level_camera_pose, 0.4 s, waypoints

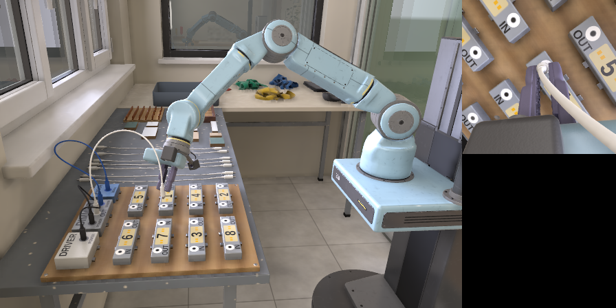R -154 417 816, -21 80 -56, -94 -1 34, 10. Camera 500, 1 37 93, 100 -2 0
R461604454479580444406499534010

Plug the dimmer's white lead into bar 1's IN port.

R461607454480580444406499533000
